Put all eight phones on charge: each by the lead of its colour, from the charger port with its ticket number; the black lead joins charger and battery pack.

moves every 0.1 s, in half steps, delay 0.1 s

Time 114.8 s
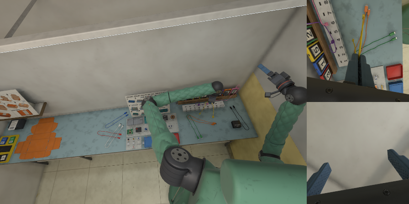C559 R642673394473513595426434489110e665778288 L590775401500600500462500408003e466735381

L492492501
L498496498
hold
hold
hold
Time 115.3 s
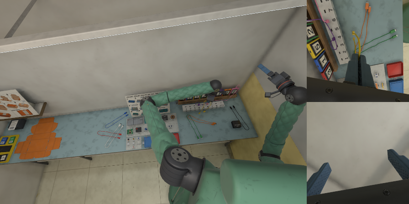C559 R642673394473514595426434489110e665778288 L587773402500600500462500408003e464733381

hold
hold
hold
hold
hold
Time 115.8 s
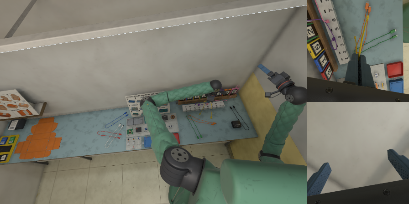C559 R642673394473514595426434489110e665778288 L587773402500600500462500408003e464733381

hold
hold
hold
hold
hold
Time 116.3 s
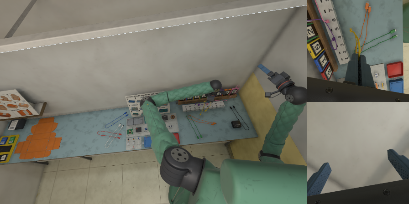C559 R642673394473514595426434489110e665778288 L587773402500600500462500408003e464734381

hold
hold
hold
hold
hold
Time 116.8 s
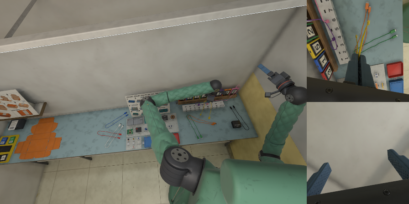C559 R642673394473514595426434489110e665778288 L587773402500600500462500408003e464734381

hold
hold
hold
hold
hold
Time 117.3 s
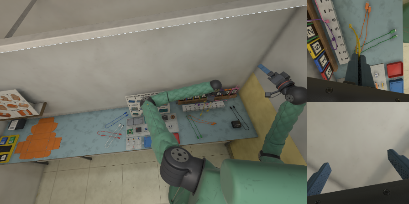C559 R642673394473514595426434489110e665778288 L587773402500600500462500408003e464733381

hold
hold
hold
hold
hold
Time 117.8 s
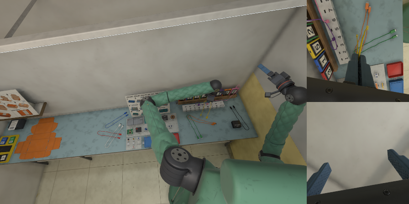C559 R642673394473514595426434489110e665778288 L587773402500600500462500408003e464733381

hold
hold
hold
hold
hold
